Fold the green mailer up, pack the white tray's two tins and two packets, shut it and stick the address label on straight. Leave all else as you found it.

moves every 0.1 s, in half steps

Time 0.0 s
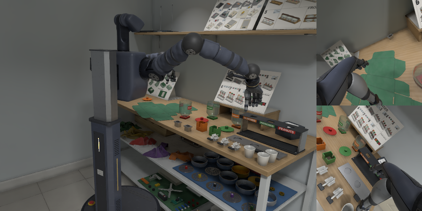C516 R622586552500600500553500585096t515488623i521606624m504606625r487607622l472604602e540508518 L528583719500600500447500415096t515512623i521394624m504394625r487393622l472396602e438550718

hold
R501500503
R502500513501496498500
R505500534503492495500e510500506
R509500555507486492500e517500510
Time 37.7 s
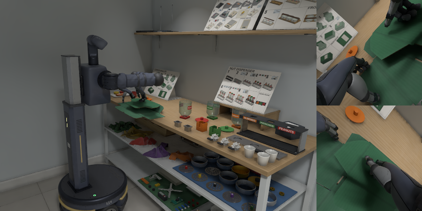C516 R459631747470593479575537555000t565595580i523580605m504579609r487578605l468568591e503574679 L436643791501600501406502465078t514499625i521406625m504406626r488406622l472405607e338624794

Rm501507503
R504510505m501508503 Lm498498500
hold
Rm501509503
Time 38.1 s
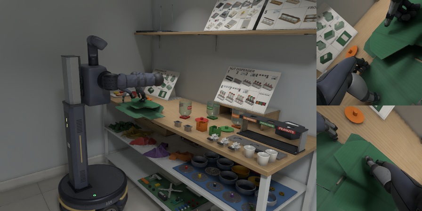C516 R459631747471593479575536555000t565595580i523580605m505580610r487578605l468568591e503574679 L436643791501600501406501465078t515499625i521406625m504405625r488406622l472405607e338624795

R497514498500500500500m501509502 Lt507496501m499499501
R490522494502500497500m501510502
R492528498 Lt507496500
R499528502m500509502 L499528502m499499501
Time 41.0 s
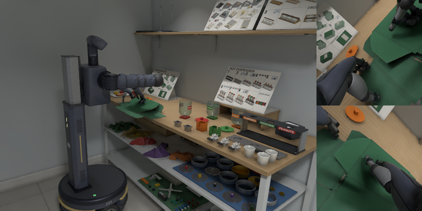C516 R457635746475595482577531556000t565595580i523580605m505584612r487578605l468568591e503576679 L435644791501600500407501464076t515498624i521410626m503405625r488406622l472405607e338624795

Rm501508502 Lt500492500i500502500
R505518503 Lt500494500i500501500m501504500
Lt500496501i500500501m500502501
Lt500497501
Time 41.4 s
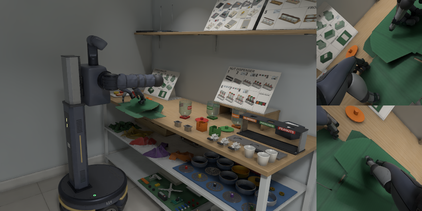C516 R457635746475595482577530556000t565595580i523580605m505584612r487578605l468568591e503576679 L435644791501600500407501464076t515498624i521409626m504406625r488406622l472405607e338624795

Lt500498501i500499500
Lt501499500m500501500
Rm501507502
Li500498500
Lt500500501
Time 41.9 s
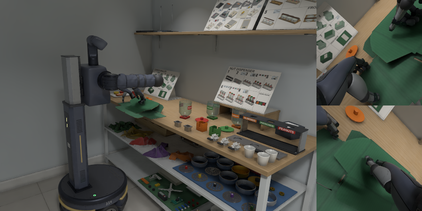C516 R457635746475595482577530556000t565595580i523580605m505584612r487578605l468568591e503576679 L435644791501600500407501464076t515498624i521409626m504406625r488406622l472405607e338624795

hold
Rm500507502
R502518504 Lt501500500
Lt501496500i501500500m500502501
Lt501491500i500502500m500503500
Lt501492500
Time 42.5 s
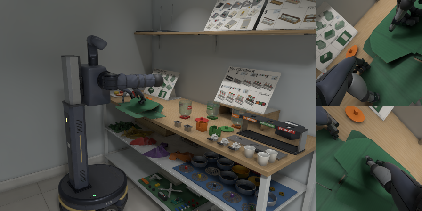C516 R457635746475595482577530556000t565595580i523580605m505584612r487578605l468568591e503576679 L435644791501600500407501464075t515498624i521409626m504407625r488406622l472405607e338624795

Lt501494500i500501500m500502500
Lt501496500i501500500
Rm501506501 Lt501497501
Lt501498501i500499500m500501501
Lt500499501
hold
Li500498500
hold
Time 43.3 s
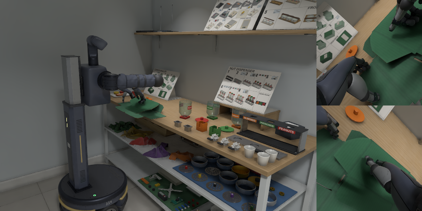C516 R457636746475595482577530556000t565595580i523580605m505583611r487578605l468568591e503576679 L436643791501600500407501464076t515499625i521409626m504407625r488406622l472405607e339624795

R502518504m500507503 Lt501500500
Lt501499500
hold
R503518502
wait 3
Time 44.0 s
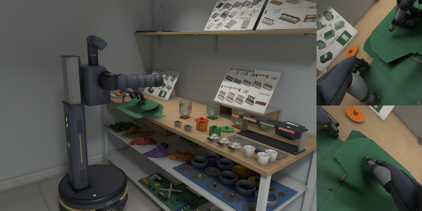C516 R457636746475595482577530556000t565595580i523580605m505584611r487578605l468568591e503576679 L436644791501600500407501464076t515499624i521408626m504407625r488406622l472405607e339624795

Rm501506503
Lt501500500
hold
R502520504
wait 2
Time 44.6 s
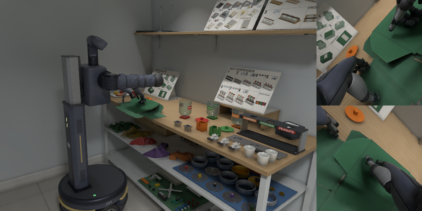C516 R457636746476595483577530556000t565595580i523580605m505583612r487578605l468568591e503576679 L436644791501600501407501464076t515499624i521408626m504407625r488406622l472405607e338624795

hold
Rm500507502
hold
hold
R502520501
hold
Rm501507502
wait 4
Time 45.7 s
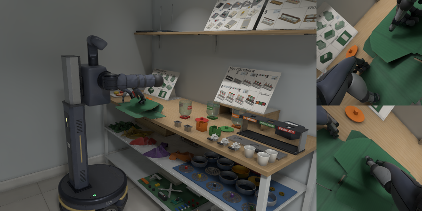C516 R457636746476595483577530556000t565595580i523580605m505584612r487578605l468568591e503576679 L436644791501600501407501464076t515499624i521408626m504407625r488406622l472405607e338624795

R502520504
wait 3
R502522501
hold
hold
Rm500507502
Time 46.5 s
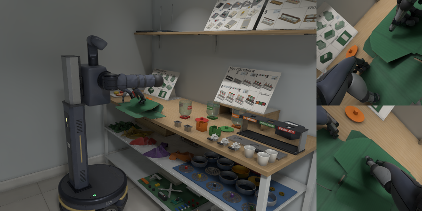C516 R457636746476596483577530556000t565595580i523580605m505584611r487578605l468568591e503576679 L436644791501600501407501464076t515499624i521408626m504407625r488406622l472405607e338624795

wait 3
Rm500506502
R502522504
hold
hold
Rm501507502
hold
Rm501507503
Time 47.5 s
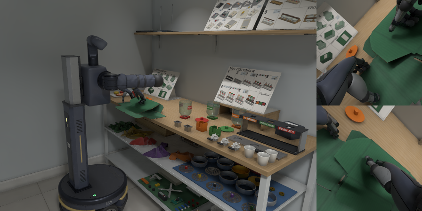C516 R457636746476596483577529556000t565595580i523580605m504583611r487578605l468568591e502576680 L436644791501600501407501464076t515499624i521408626m504407625r488406622l472405607e338624795

R502522501
hold
Rm501507503
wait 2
R516486512491500511500
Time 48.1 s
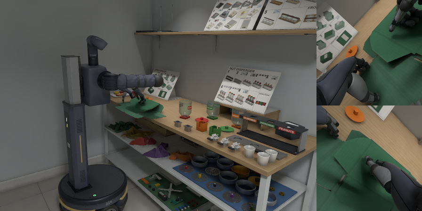C516 R457636746476596483578529556000t565595580i523580605m505583611r487578605l468568591e502576680 L436644791501600501407501464076t515499624i521408626m504407625r488406622l472405607e338624795

R533450522490500513500
R550434533495500509500
R558432535501498503500m500503501
R563438535507498492500m500500501
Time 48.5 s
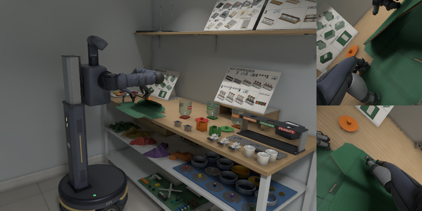C516 R468622752474595481576532556000t565595580i523580605m506590614r487578605l468568591e503570678 L436644791501600500407501464077t515500624i521409626m504408625r488406622l472405607e338624795

R567446536512500484500m500497499e502460489
R567454536516502477500m499495497
R565462532518500474500
R563466531519500472500
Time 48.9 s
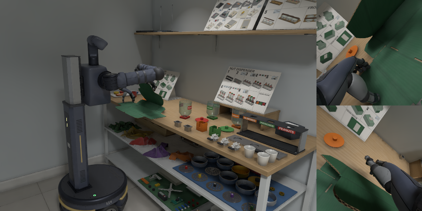C516 R481612759488599491580514558000t565595580i523580605m505585611r487578605l468568591e503563676 L436644791501600500407501464077t515500624i521409626m504408625r488406622l472405607e338624795

R561470530520500475500m500499500 L497526501
R550478525515500479500 L497516501
R535484519511500486500 L497504501
R519492511507500492500 L499492502m500499501
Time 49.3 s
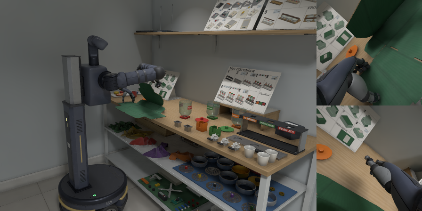C516 R493607765505600504581494559000t565595580i523580605m505584611r487578605l468568591e504561674 L436643791500600500407500464077t515499624i521408626m504407625r488406622l472405607e338624795

L500482500t500501500i500499500
L501484498
hold
hold
L500500500
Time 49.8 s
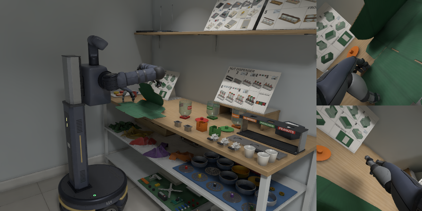C516 R494606765505600504581493559000t565595580i523580605m505584611r487578605l468568591e504561673 L436641791500600500407500464078t515500624i521407626m504407626r488406622l472405607e340623796

hold
hold
hold
R498502499
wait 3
R501522505497500512500 L504496486500514496500t500509500i500491500m500491500r500491500l500493497
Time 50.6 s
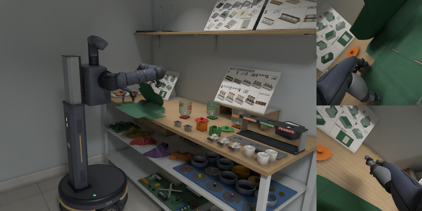C516 R493607765504600504581494559000t565595580i523580605m505584611r487578605l468568591e504561673 L436641791500600500406500466079t515500624i521407626m504406626r488406622l472405607e340623796

R502542513493498524500e501520505 L509492470502530489500t500513499i500487499m500487500r500489500l500492496
R504550516491498530500 L510490464501534487500l500492496
R502548515493498531500 L507490465499534486500r500494500l499494497
R502550513494498529500 L509492466501534487500
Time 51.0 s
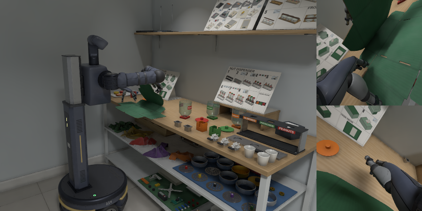C516 R493617768484599498579514559000t565595580i523580605m505584611r487578605l468568591e504567675 L438639784509600499401509488096t515512623i521396625m504394626r488395622l472397603e336622795

R501554510494498529500 L509490466501534487500
R498560503496498530500 L509490466499534486500
R494564499497496528500 L509490466501534487500
R492560493499496525500 L509490466500532488500
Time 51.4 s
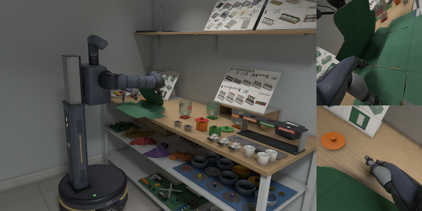C516 R491631768460592494571535561000t565595580i523580605m505584611r487578605l468568591e504577676 L441636775520598497404520517096t515512623i521396625m504394626r488393622l472395602e334621796

R492552490501498522500 L509490466500532488500
R493542491501498514500e502524485 L509492466501534487500
R495530492501498510500 L511492467499534486500
R498514496 L510490468498534487500
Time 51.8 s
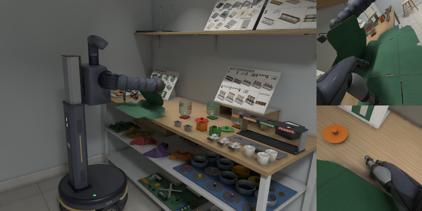C516 R490639767451587493566542562000t565595580i523580605m505584611r487578605l468568591e504584673 L443634768528596491414529541096t515512623i521396625m504394626r488393622l472395602e336621796

R498504499 L509490466501534487500
L509490466501534487500
L511490467501534487500
L511490467500534488500
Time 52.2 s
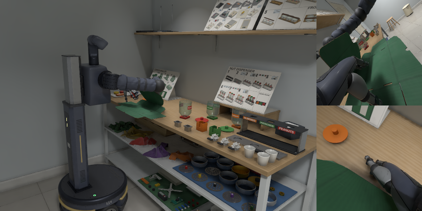C516 R490639767451587494566542562000t565595580i523580605m505584611r487578605l468568591e504584673 L445631760534593484431536562096t515512623i521396625m504394626r488393622l472395602e340622796

L513492463498534487500
L516492461500532484500
L522494452500530481500
L534498439495522478500
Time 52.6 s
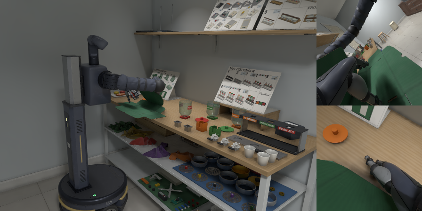C516 R490639767451587494566542562000t565595580i523580605m505584611r487578605l468568591e504584673 L450630750541588474453544576096t515512623i521396625m504394626r488393622l472395602e348626795

L545502425490516473500
L553506420490510471500
L552510424489506472500
L531516453494504483500
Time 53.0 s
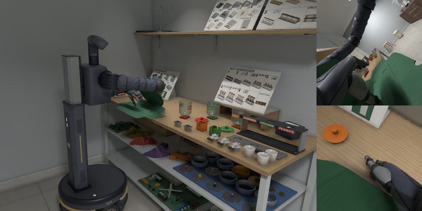C516 R490639767451587494566542562000t565595580i523580605m505584611r487578605l468568591e504584673 L462631733555576464469558575096t515512623i521396625m504394626r488393622l472395602e358637785

L509520485
L500522500
L499524502
L499524502
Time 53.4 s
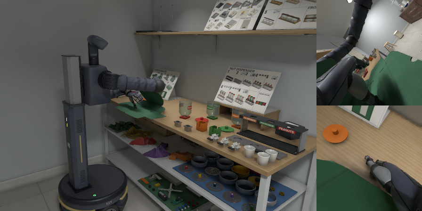C516 R489639767451587494566542562000t565595580i523580605m505584611r487578605l468568591e504584673 L462635732556575464470559575096t514512623i521396625m504394626r488393622l472395602e357639782

L498524499
L500524500
hold
R503502502499500502500 Lt506505499
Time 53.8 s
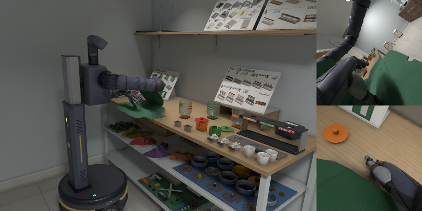C516 R489639766451587494566542562000t565595580i523580605m505584611r487578605l468568591e504584673 L461636732556576466469557576096t511508624i521396625m504394626r488393622l472395602e356639782

R503502502 L507518500
Lt507507498
Lt507507498
Lt508508498
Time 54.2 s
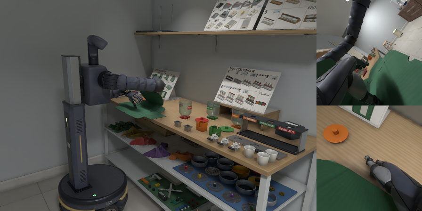C516 R489639766451587493566542562000t565595580i523580605m505584611r487578605l468568591e504584673 L461636733556576467469556576096t512509623i521396625m504394626r488393622l472395602e357639782

R503502502 L505518499493502500500t509508497
R505502503 Lt509508497
hold
Lt510507498
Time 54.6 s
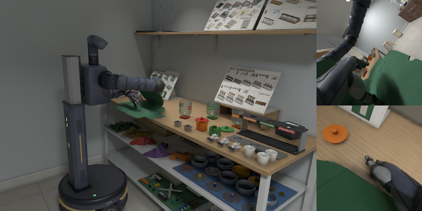C516 R490639767451587493566542562000t565595580i523580605m505584611r487578605l468568591e504584674 L462636732556576466469557576096t513509623i521396625m504394626r488393622l472395602e357639782

Lt510507498
Lt508507498
R495502497 L502520501
R481502489499500502500 L502522501t507507497
R474502482 L502524501t505508497
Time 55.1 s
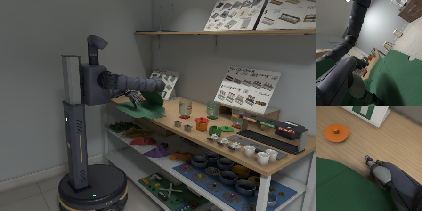C516 R487639765450587493566543562000t565595580i523580605m505584611r487578605l468568591e504584673 L462636732556576466469557576096t513508623i521396625m504394626r488393622l472395602e357639782

R472500481499498502500 L503524502t503509497
R475492483497498501500 L503524502t506510497
R473486484497500498500l500498501
R471482483498502496500 Lt506511496
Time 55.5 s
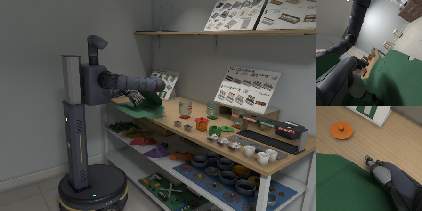C516 R483636762452588492566542562000t565595580i523580605m505584611r487578605l469571590e506583670 L461636733556576466469557576096t512507623i521396625m504394626r488393622l472395602e357639782

R469482481495502497500l499496502 Lt506512496
R467486480493502496500 L503524502494500499500t506513495
R466488482494504494500l499496502e501482503 L503524502496500495500t506514495
R466490482494504494500e501480503 L502524501498502496500t505515495
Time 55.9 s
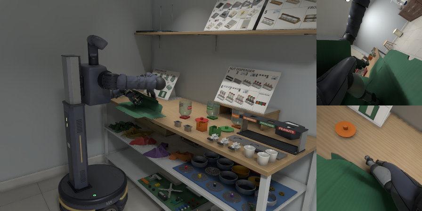C516 R477631758458590490569540561000t565595580i523580605m505584611r487578605l468569591e506579670 L461636732557575467469557576096t512507623i521396625m504394626r488393622l472395602e356639782

R466494479493502496500e500482504 L502526501498502496500t505515494
R467498480492502498500 L502524501499502495500t506516494
R467502480490502497500l501496499 L502524504499502495500t506516494
R473504486493500496500 L502524504t506517493
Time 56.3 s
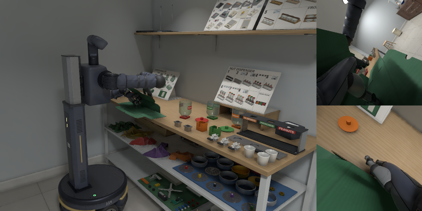C516 R470630753461591485571540558000t565595580i523580605m505584611r487578605l467570593e506576672 L461637732560574469472556578096t511508623i521396625m504394626r488393622l472395602e355639781

R485502493l501496498 L504524505496500500500
Rl501497498 Lt506518493
R496502502
R498502503r499497501 Lt506519493
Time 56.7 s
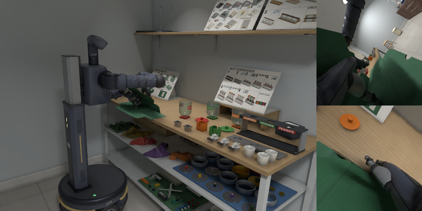C516 R468630752462591484571540558000t565595580i523580605m505585611r487581605l469566591e505576672 L461637731560574469472555578096t510509623i521396625m504394626r488393622l472395602e355639781

Rl500502500 L505524508t506519492
R494504499497502501500r500496500 L505524508497502498500t505519492
R485508491494502499500r500495500 L503526507499502495500
R476512486492500498500 L501526505500502493500t505519492
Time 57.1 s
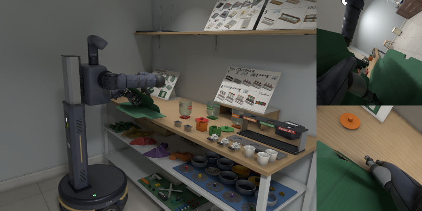C516 R467630751463591483572540557000t565595580i523580605m505585611r486581607l469568591e505575673 L460637731562573470473555579096t510510623i521396625m504394626r488393622l472395602e354639781

R473514484492500498500m500498500r500494499 L503526507500502493500t506520492
R474518485493502496500r501493499 L505524508502502492500t507520492
R476522486491500495500m500496499r501494499 L505526508502502492500
R476524486494500494500r501496499 L503524507500502493500t508519492
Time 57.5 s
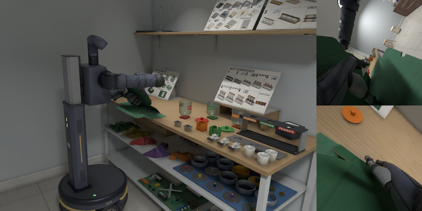C516 R462633748467592479574539555000t565595580i523580605m505587611r487576606l469568591e504575676 L460637731566570474477553582096t507513622i521396625m504394626r488393622l472395602e352640780

R476526486496500495500m500494499r500498499 L501522505500502493500t510518493
R481524489498500496500 L503522507499502495500t511518493
R485518491497500501500m499491501r499500500
Rr500501501 Lt512516493
